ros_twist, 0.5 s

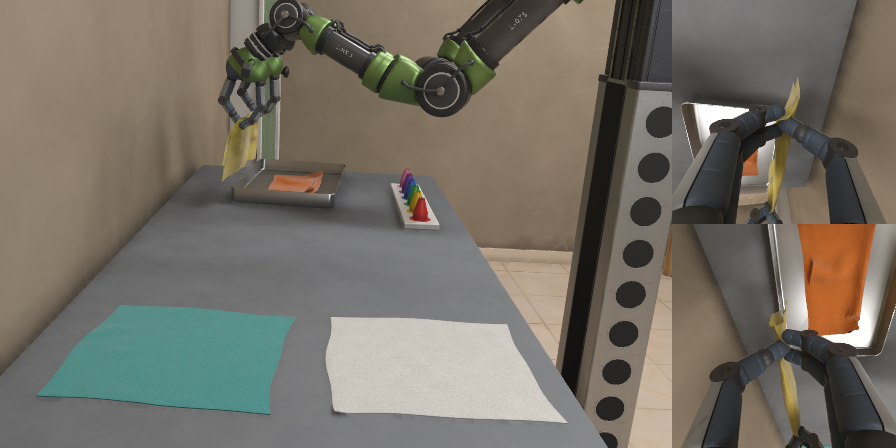R 738 -102 193, 13 0 -99, -99 6 -13, 0, tips 0 -4 140, 12 6 144, -12 6 144. L 739 91 194, 14 0 -99, 99 5 14, 0, tips 0 4 141, 12 -7 144, -12 -7 144. Base. Camera 460 1509 397, 4 -96 -28, -100 -6 5

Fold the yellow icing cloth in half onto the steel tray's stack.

right_twist: {linear: {x: -0.001, y: -0.001, z: 0.000}, angular: {x: 0.00, y: 0.00, z: 0.00}}
right_gripper: {position: 0.000}
right_thumb: {thumb_x: 0.000, thumb_y: 0.000, thumb_z: 0.000}
right_index: {index_x: 0.000, index_y: 0.000, index_z: 0.000}
right_middle: {middle_x: 0.000, middle_y: 0.000, middle_z: 0.000}
left_twist: {linear: {x: 0.000, y: -0.001, z: 0.000}, angular: {x: 0.00, y: 0.00, z: 0.00}}
left_gripper: {position: 0.000}
left_thumb: {thumb_x: 0.000, thumb_y: 0.000, thumb_z: 0.000}
left_index: {index_x: 0.000, index_y: 0.000, index_z: 0.000}
left_middle: {middle_x: 0.000, middle_y: 0.000, middle_z: 0.000}
cmd_vel: {linear: {x: 0.004, y: -0.214}, angular: {z: -0.057}}
